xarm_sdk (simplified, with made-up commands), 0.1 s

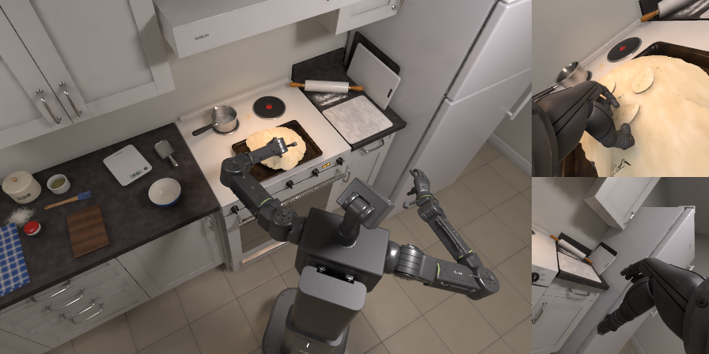R 532 -229 192, 58 24 -78, 78 13 62, 81, tips 13 -11 103, 18 89 104, 3 89 105, -11 90 102, -23 87 86. L 597 391 68, 13 -14 -98, -73 -69 0, 20, tips 14 -17 91, 14 -61 91, 5 -37 57, -8 -35 51, -18 -34 46. Base. Camera -496 77 1465, 54 19 -82, 33 -94 0
right.set_servo_cartesian([531.7, -228.7, 191.6, 141.6, -6.5, 104.7])
right.set_gripper_position(850)
right.move_thumb(12.6, -11.0, 103.0)
right.move_index(17.6, 89.0, 104.3)
right.move_middle(3.1, 89.4, 105.0)
right.move_ring(-10.7, 90.4, 102.0)
right.move_little(-23.5, 87.0, 86.3)
left.set_servo_cartesian([597.1, 390.9, 67.7, 179.8, -11.3, -46.7])
left.set_gripper_position(211)
left.move_thumb(14.0, -16.6, 91.0)
left.move_index(13.8, -61.1, 91.2)
left.move_middle(5.4, -37.2, 57.1)
left.move_ring(-8.1, -34.6, 50.7)
left.move_little(-17.8, -34.0, 45.6)
base.move(0.0, 0.0, 0.0)

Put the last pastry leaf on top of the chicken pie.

right.set_servo_cartesian([531.6, -228.7, 191.6, 141.6, -6.5, 104.7])
right.move_thumb(12.7, -11.3, 103.2)
right.move_index(17.6, 88.7, 103.9)
right.move_middle(3.1, 89.2, 105.0)
right.move_little(-23.5, 88.2, 85.4)
left.set_servo_cartesian([596.1, 391.3, 70.1, 179.8, -14.9, -46.7])
left.set_gripper_position(231)
left.move_thumb(14.0, -14.6, 91.0)
left.move_index(13.8, -62.0, 91.2)
left.move_middle(5.4, -37.2, 56.1)
left.move_ring(-8.2, -34.6, 50.8)
left.move_little(-17.4, -34.1, 45.6)
base.move(0.0, 0.1, 0.0)
